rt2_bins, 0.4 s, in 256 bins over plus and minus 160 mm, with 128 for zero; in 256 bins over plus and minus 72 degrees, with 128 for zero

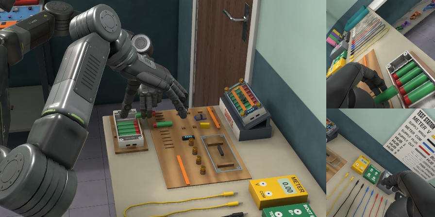R 434 -228 358, 0 0 -100, 100 0 0, 96, tips 15 -12 123, 21 106 124, 4 106 125, -13 107 122, -28 104 102. L 488 232 64, 1 -13 -99, 0 99 -13, 13, tips 15 -34 123, 24 -62 125, 6 -62 124, -10 -42 56, -22 -42 51. Base. Camera 300 -1028 856, 16 84 -52, 98 -19 0

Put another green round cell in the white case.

0 128 129 128 128 128 128 0 128 128 128 128 128 128 128 128 128 128 128 128 128 128 128 90 150 119 117 128 128 255 129 124 127 128 130 128 128 130 127 128 128 128 128 128 128 128 128 128
